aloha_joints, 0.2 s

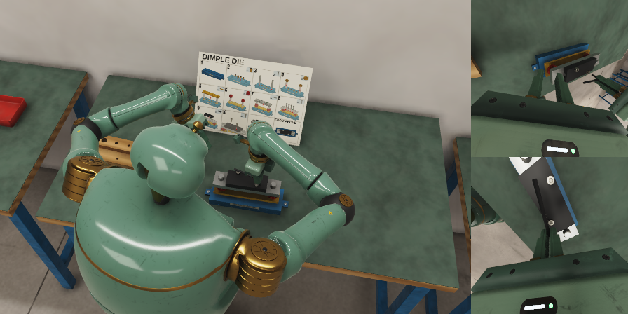R joints 74 22 -73 105 121 -131 -146, 418 -64 171, 0 -1 -100, 100 2 0, 5. L joints 55 46 -49 107 117 -100 -100, 450 155 174, 0 -50 -87, 0 -87 50, 24. Torso joints 390. Base. Camera -340 -391 1352, 54 29 -79, 48 -88 0
[0.963, 0.797, -0.863, 1.861, 2.046, -1.748, -1.741, 0.22, 1.286, 0.385, -1.268, 1.835, 2.103, -2.278, -2.547, 0.05, 0.390, 0.000, 0.000, 0.000]

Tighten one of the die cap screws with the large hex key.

[0.963, 0.797, -0.863, 1.861, 2.046, -1.747, -1.740, 0.22, 1.287, 0.384, -1.267, 1.832, 2.105, -2.278, -2.549, 0.00, 0.390, 0.000, 0.000, 0.000]
